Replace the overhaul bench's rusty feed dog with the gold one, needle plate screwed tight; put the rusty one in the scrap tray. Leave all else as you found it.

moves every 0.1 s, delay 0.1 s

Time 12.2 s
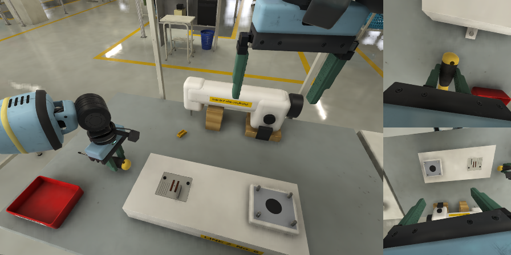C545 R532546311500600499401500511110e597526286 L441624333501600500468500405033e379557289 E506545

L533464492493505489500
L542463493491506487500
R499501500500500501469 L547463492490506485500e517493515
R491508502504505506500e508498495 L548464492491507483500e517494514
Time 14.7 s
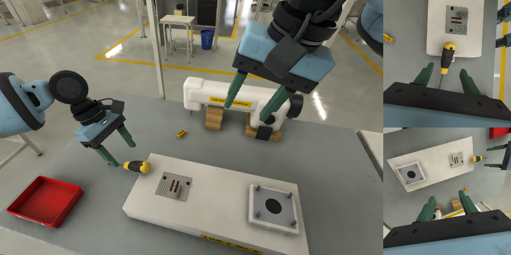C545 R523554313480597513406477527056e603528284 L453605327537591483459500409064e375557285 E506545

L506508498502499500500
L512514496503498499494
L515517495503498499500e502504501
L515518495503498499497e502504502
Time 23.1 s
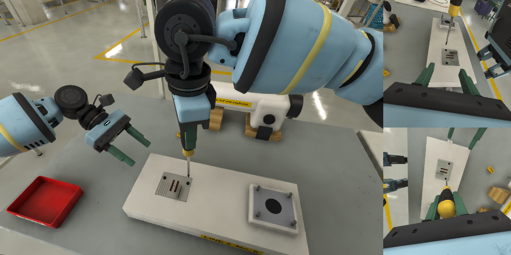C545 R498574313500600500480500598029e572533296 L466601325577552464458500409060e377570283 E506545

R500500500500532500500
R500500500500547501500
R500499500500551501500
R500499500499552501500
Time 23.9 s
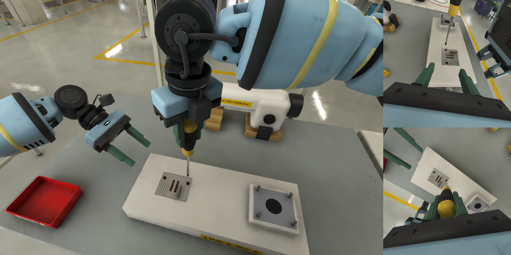C545 R498574312500600500589500546029e573528294 L466600324577552464458500409060e377570283 E506545

R500500500500552501500
R500500500499552501500
R500499500499551500500
R500499500500551500500e498486496
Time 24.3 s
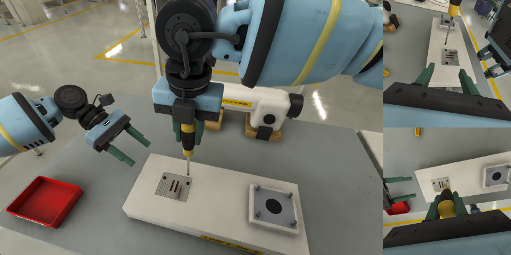C545 R498574313499600500595501469029e573525294 L466600324577552464458500409060e376570283 E506545

R500500499500551500500
R500500500500552501500
R500500500499552501500
R500499500499540500500
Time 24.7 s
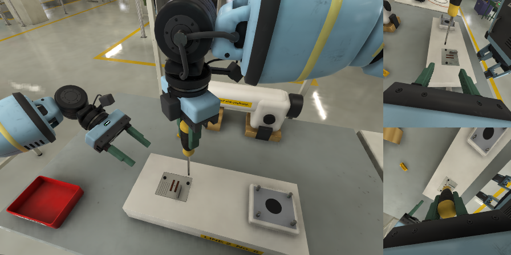C545 R498574313499600500546501411029e573520292 L466601325577552464458500409060e377570283 E506545

R500499500500519500500
R500500500
R500500500500500500500
hold
R499505497
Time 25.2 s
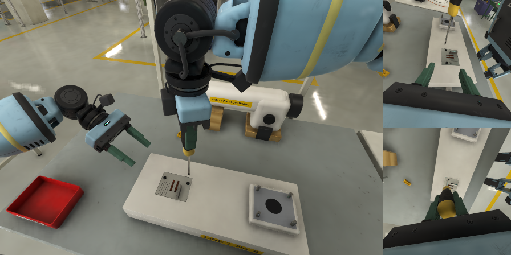C545 R498574313500600500521500402029e572518291 L466600325577552464458500409060e377570283 E506545

R498515493
R498517493
R499510497
R500506500
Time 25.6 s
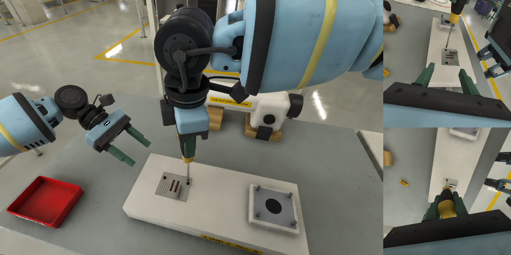C545 R497579311500600500521500402029e572520292 L466601325577552464458500409060e377570283 E506545

R500507500
R500506500500487500500
R501504500500464500500
R501504500500447500500
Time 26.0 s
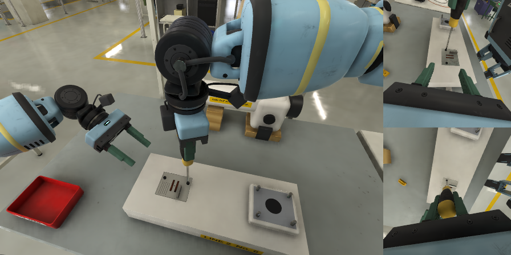C545 R497581311500600500528500404029e572521293 L466600325577552464458501409060e377570283 E506545

R501504500500441500500
R501504501500442500500
R501504501500441500500
R501503501500441500500
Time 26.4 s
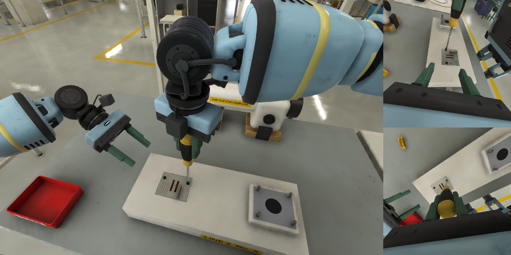C545 R497581311499600500590501456029e573526294 L466601325577552464458500409060e377570283 E506545

R500503501500441499500
R500503501500441499500
R500503501499441500500
R500503501499441500500
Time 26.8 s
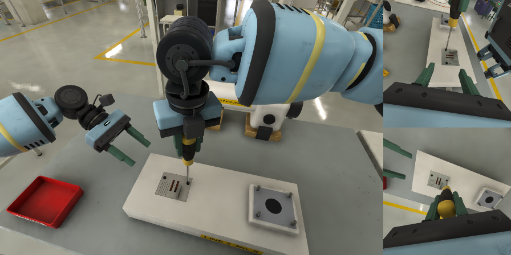C545 R497581311500600500591500542029e573531295 L466601325577552464458500409060e377570283 E506545

R500503500500441500500
R500503500500441500500
R499503500500441499500
R499503500500441499500e497504501
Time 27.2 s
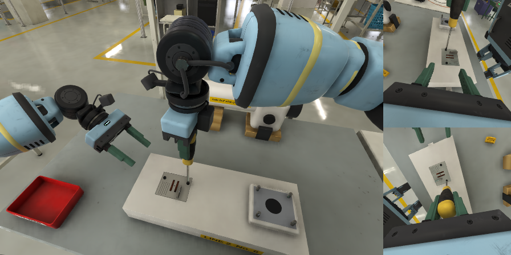C545 R497581311500600500525500597029e573534296 L466600325577552464458500409060e377570283 E506545

R499503500499441499500
R500503500499441500500
R500503499500441500500
R500503499500441499500
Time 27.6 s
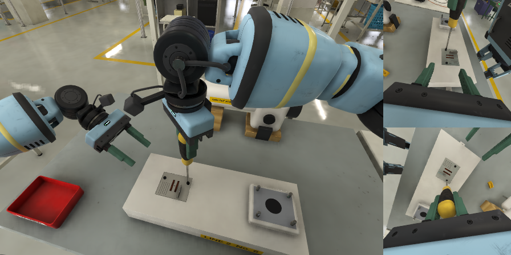C545 R497581312500600500442500581029e572536296 L466601325577552464458500409060e377570283 E506545

R499503499500441499500
R500503499499441499500
R500503499499441499500
R501503499500441500500
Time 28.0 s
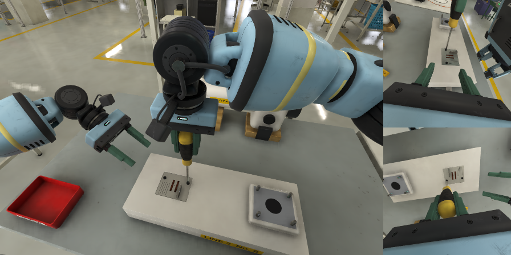C545 R496581311500600501400500507029e571539297 L466601325577552464458500409060e377570283 E506545

R501503499500441500500
R501500500499454499500
R500496500499478499500
R500494501499507500500
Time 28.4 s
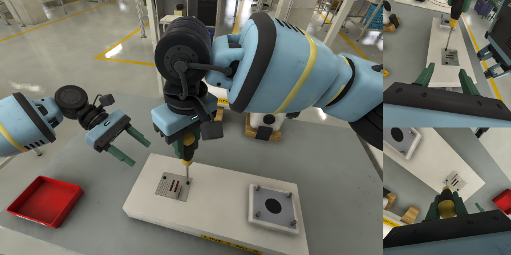C545 R496581311500600501427500432029e571541297 L466601325577552464458500409060e377570283 E506545

R501495501499536500500
R501498500500553500500
R500499501500557500500e501492499
R500500501500557500500
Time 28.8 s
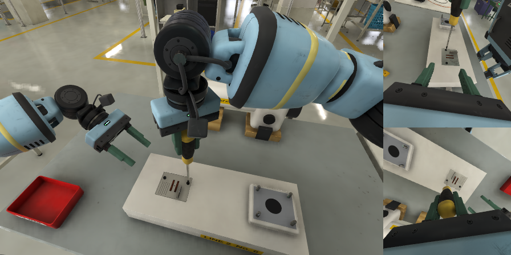C545 R497579311500600500405500468029e571539297 L466600325577552464458501409060e377570283 E506545

R501500501500558500500
R501500500500558501500
R501500500500558501500
R501500500500559500500e501493499
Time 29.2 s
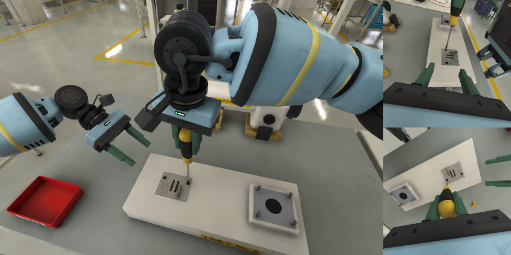C545 R497579312500600500414500552029e572536296 L466601325577552464458500409060e377570283 E506545

R501499500500558500500
R500499499500558500500
R500500499499558501500e502491498
R500500499500558501500
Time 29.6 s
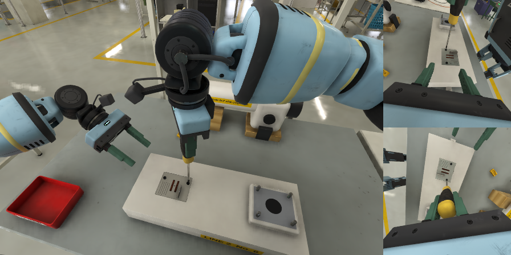C545 R497579311500600500486500599029e572534296 L466600325577552464458500409060e377570283 E506545

R501500499500558500500
R500500499500558500500
R500499500500558500500
R500499499500558500500
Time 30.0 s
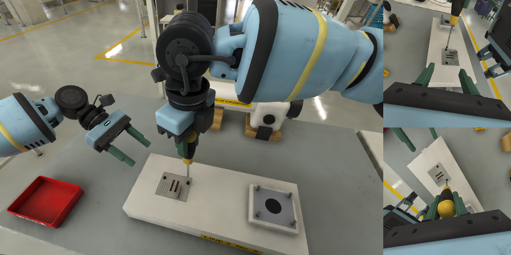C545 R497580311500600500567500574029e573530295 L466601325577552464458500409060e377570283 E506545

R500500499499558500500e500488497
R500500499500557500500
R499500499500558500500
R498499500500558501500
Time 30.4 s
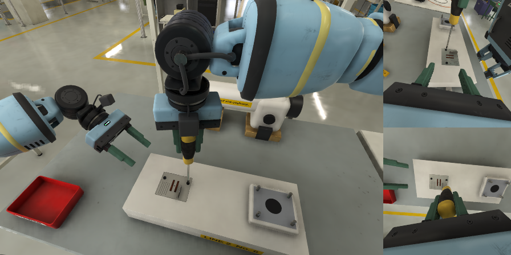C545 R497579311500600500600500496029e573525294 L466601325577552464458500409060e377570283 E506545

R499500500500558501500
R500500500500545500500
R500500500499521500500
R499499500500506500500
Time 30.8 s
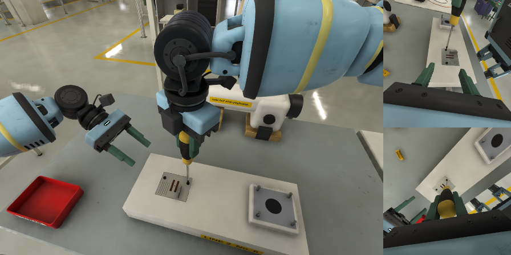C545 R497580311500600500567500425029e572521293 L466601325577552464458500409060e377570283 E506545

hold
hold
R500505500
R500509501500496500500
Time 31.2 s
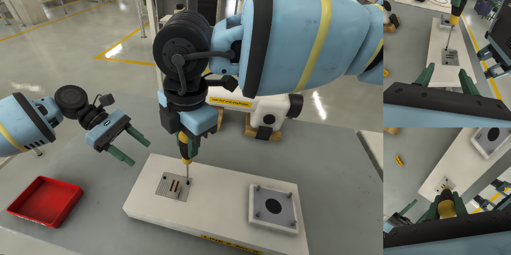C545 R497579311500600500562500422029e572521293 L466601325577552464458500409060e377570283 E506545

R500507501500476500500
R500503500500454500500
R501503500500444500500
R501503501500441500500
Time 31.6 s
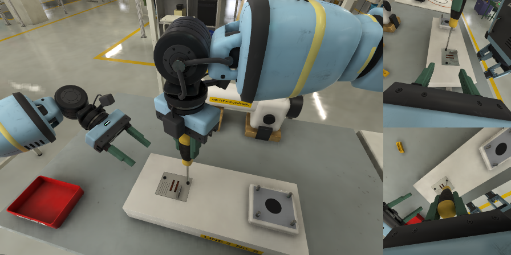C545 R497581311500600500586500448029e572524294 L466601325577552464458500409060e377570283 E506545

R501503501500441500500
R501503501500442500500e501508502
R500503501500441499500
R500503501500441499500
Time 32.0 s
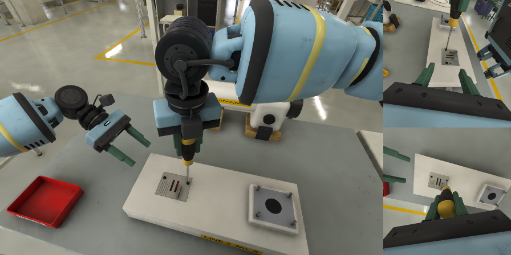C545 R497581311500600500594500533029e573528295 L466601325577552464458500409060e377570283 E506545

R500503501500442500500
R501503501500441500500
R501503500500441500500
R500503500500442500500
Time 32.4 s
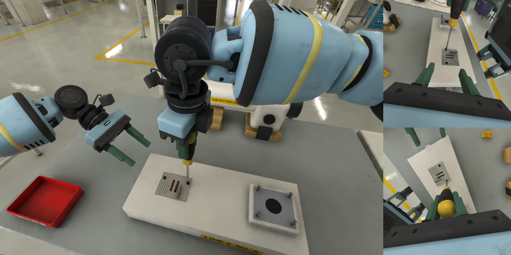C545 R497581311500600500535500594029e573532295 L466600325577552464458500409060e377570283 E506545

R500503501500441499500
R500503501500441499500
R500503500500441499500
R500503500500441499500
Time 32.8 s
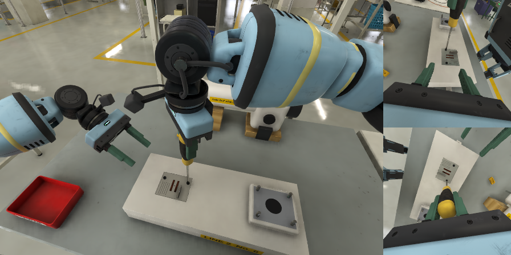C545 R497581311500600500450500587029e572535296 L466600325577552464458500409060e377570283 E506545

R500503500500441499500
R500503500500442499500
R500503500500442499500
R500503500500441499500
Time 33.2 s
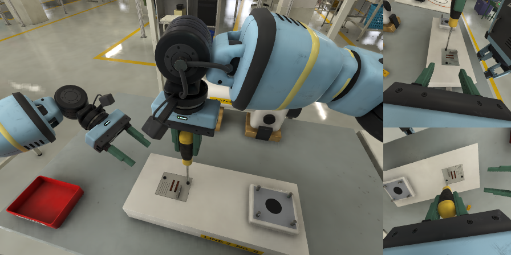C545 R497581311500600501401500517029e572538297 L466600325577552464458500409060e377570283 E506545

R500503500500441499500
R500502500500446499500
R500498500500465500500
R501494500500491500500
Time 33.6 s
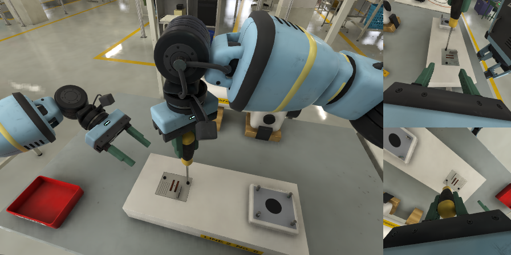C545 R496581311500600500423500437029e571540297 L466600325577552464458500409060e377570283 E506545

R500494500500522500500e500491499
R500497501500546500500
R500499501499556500500
R501500501499558501500
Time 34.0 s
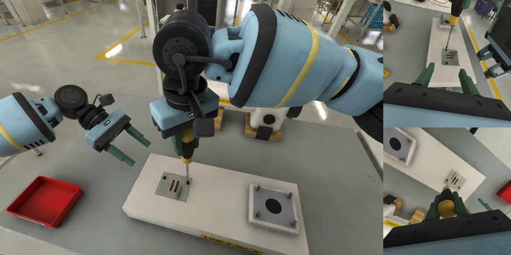C545 R496579311500600500409500458029e571537297 L466600325577552464458501409060e377570283 E506545

R501500501500558500500
R501500500500558500500
R500500500500558501500e503491498
R501500500500558501500
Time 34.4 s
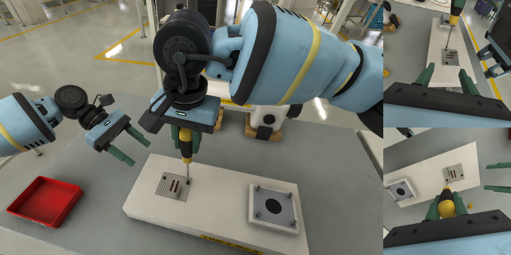C545 R497579311500600500409500542029e572536296 L466600325577552464458500409060e376570283 E506545

R501499500500558500500
R501500499500558500500
R501500499500558500500
R501500499500558501500
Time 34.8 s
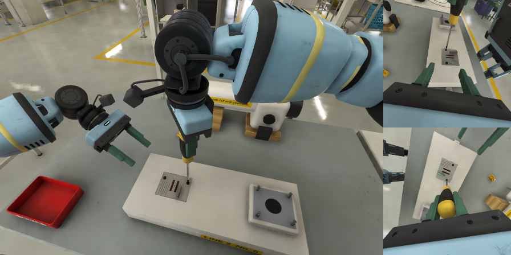C545 R497579311500600500475500597029e572532296 L466601325577552464458500409060e377570283 E506545

R500499499500558501500e500490498
R500499500499558500500
R500500500499558500500
R500500499500558501500
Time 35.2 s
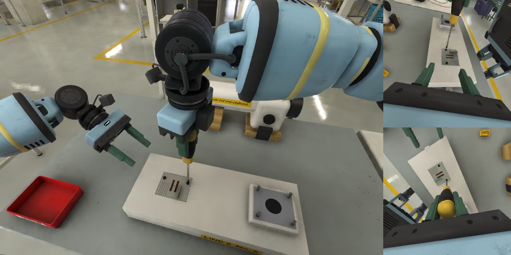C545 R497579311500600500558500581029e573529295 L466601325577552464458500409060e377570283 E506545

R500500499501558500500e499488497
R500499499500558500500
R499499499500558501500
R499500500500559501500e499487496
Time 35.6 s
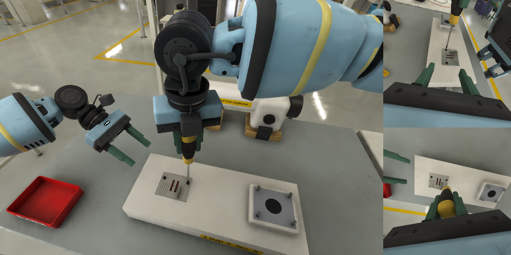C545 R497579311500600500600500507029e573524294 L466600325577552464458500409060e377570283 E506545

R499500500499558500500
R499499500499554500500
R499500500500534500500
hold
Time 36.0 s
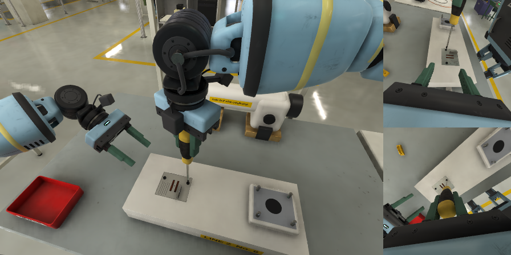C545 R497579311500600500570500429029e572519292 L466600325577552464458500409060e377570283 E506545

hold
R500499500500500500500
hold
R500501500
R500505500
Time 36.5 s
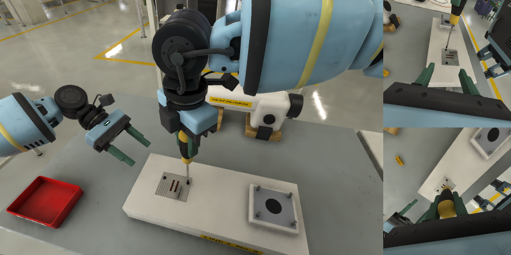C545 R497579311500600500563500422029e571518292 L466600325577552464458500409060e377570283 E506545

R499508500500496500500
R500506500500476500500
R501502500500454500500
R501502500500444500500
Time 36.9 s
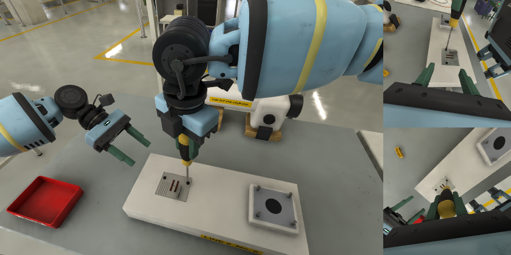C545 R497581311500600500580500440029e572520293 L466600325577552464458500409060e377570283 E506545

R501502500500442500500
R501502500500442500500
R501502500500441500500
R501502501500441500500
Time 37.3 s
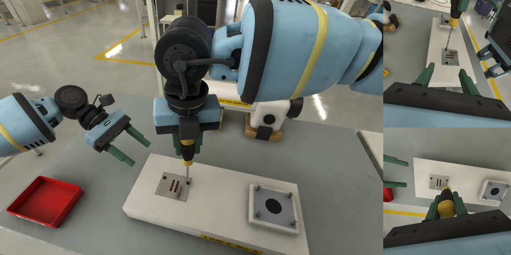C545 R497581311500600500597500522029e573525294 L466601325577552464458500409060e377570283 E506545

R501502501500442500500e502509502
R500502501500441500500
R500502501500441500500
R500502501500441500500
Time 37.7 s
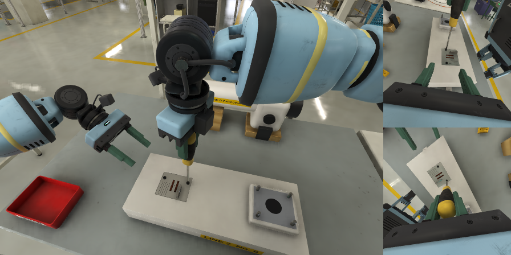C545 R497581311500600501545500589029e573529295 L466600325577552464458500409060e377570283 E506545

R500502501500442500500
R500502501500442500500
R500502501500441500500
R499502501500442500500
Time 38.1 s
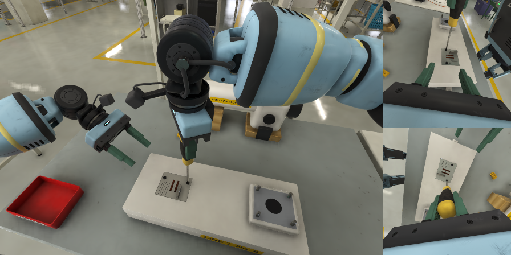C545 R497581311499600500460499592029e573533296 L466600325577552464458500409060e377570283 E506545

R499502501500442500500
R499502500500441500500e498505501
R499502500500441500500
R499502499500441500500
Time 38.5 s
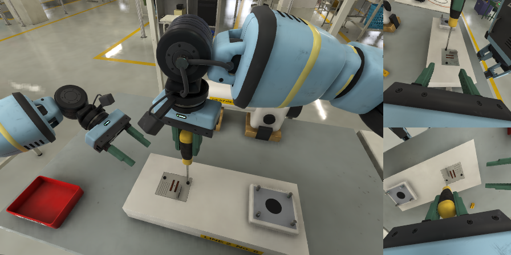C545 R497581312499600500404499528029e572536296 L466600325577552464458500409060e377570283 E506545

R499502499500441500500
R499502499500441500500
R499501499500445500500
R500497499500465500500
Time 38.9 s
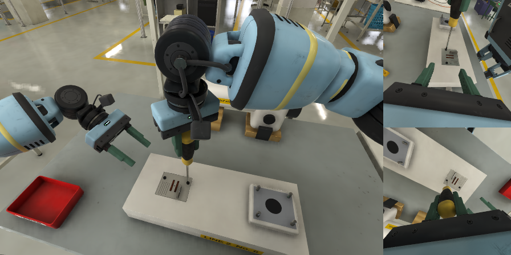C545 R496581311500600500417500444029e572538297 L466601325577552464458500409060e377570283 E506545

R500493499500492500500
R500494500500522500500
R500497501500546500500
R501499501500556500500e501493499
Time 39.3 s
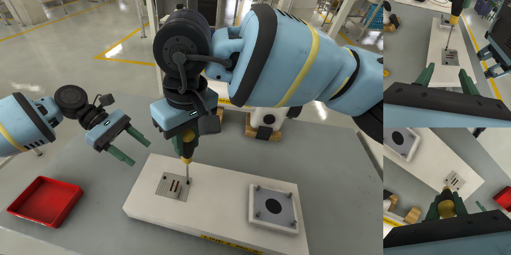C545 R496579311500600500414500448029e571538297 L466600325577552464458500409060e377570283 E506545

R501500501500557501500
R501500500500558501500
R501500500499558501500e503490498
R501499500499558500500
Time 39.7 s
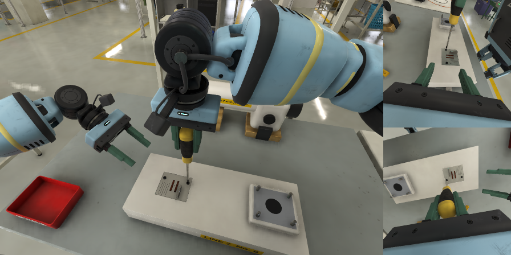C545 R497579311499600500405499532029e572536296 L466600325577552464458500409060e376570283 E506545

R501500500499558500500
R500500500500558500500
R501500500500558500500
R500499499500558501500
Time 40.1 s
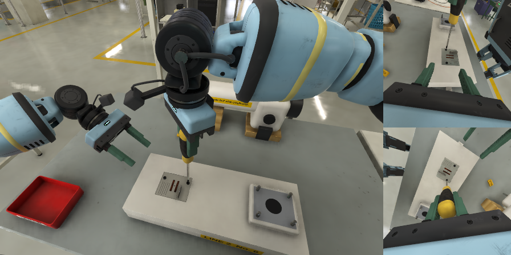C545 R497579311500600500464500593029e573532295 L466600325577552464458500409060e377570283 E506545

R501500499500558501500
R501500499499558500500e502489497
R500500500499558500500
R500499500500558500500
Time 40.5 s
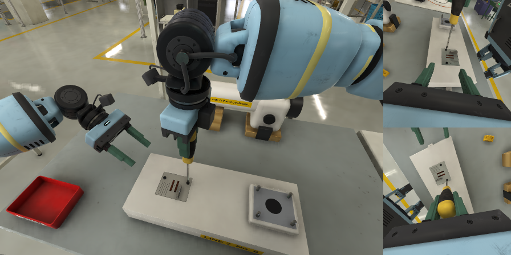C545 R497579311500600500549501587029e573528295 L466600325577552464458500409060e376570283 E506545

R499500499500558500500
R500499499500558500500
R499499499500558501500e500487496
R500500499499558501500
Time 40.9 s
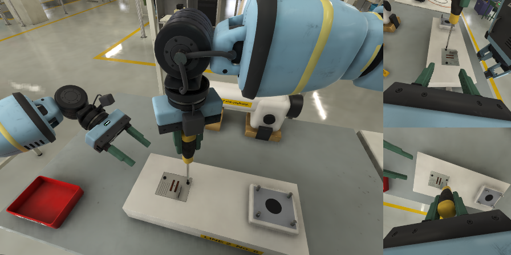C545 R497579311500600500598500517029e573524293 L466601325577552464458500409060e377570283 E506545

R499500499499558500500
R499499500499558500500
R499499500500553500500
R499500500500534500500
